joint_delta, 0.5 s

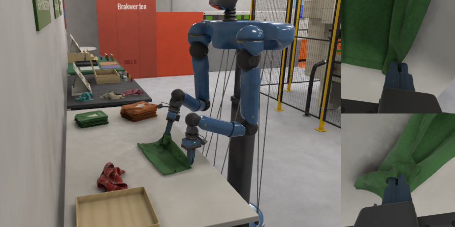R joints -25 -17 136 -8 -103 -118, 352 -119 113, 31 0 -95, 61 77 19, 3. L joints -17 -11 120 -1 -107 -73, 354 135 40, 3 0 -100, -100 -1 -3, 4. Torso joints 697. Base. Camera 1197 1412 800, -47 -83 -31, -87 49 0

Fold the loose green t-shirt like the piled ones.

R522573420525454655498 L512530470510475492497 B500500500
